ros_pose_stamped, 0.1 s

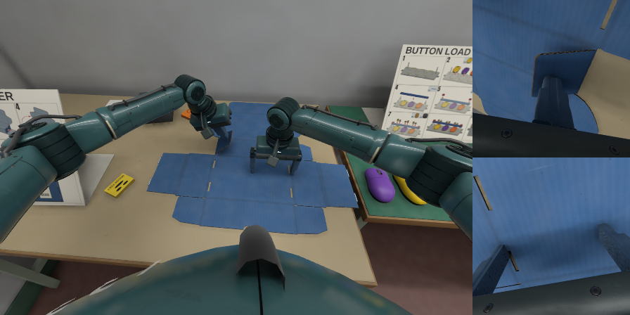R 512 -72 15, 1 0 -100, 0 100 0, 110. L 609 85 59, 25 -34 -91, 6 94 -34, 0. Base. Head 5 48. Camera 104 6 515, 67 5 -74, 8 -100 0
right_pose: {position: {x: 0.5116, y: -0.0718, z: 0.0148}, orientation: {x: -0.001, y: 1.000, z: -0.001, w: 0.003}}
right_gripper: {position: 0.1100}
left_pose: {position: {x: 0.6085, y: 0.0850, z: 0.0589}, orientation: {x: 0.009, y: 0.976, z: -0.174, w: 0.130}}
left_gripper: {position: 0.0000}
base: {forward: 0.0000, left: 0.0000, turn_left: 0.000}
head: {pan: 0.080, tilt: 0.840}

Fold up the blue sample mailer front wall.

right_pose: {position: {x: 0.5115, y: -0.0717, z: -0.0031}, orientation: {x: -0.001, y: 1.000, z: -0.009, w: 0.002}}
left_pose: {position: {x: 0.5934, y: 0.0989, z: 0.0820}, orientation: {x: 0.009, y: 0.976, z: -0.174, w: 0.128}}
left_gripper: {position: 0.0002}
head: {pan: 0.078, tilt: 0.839}
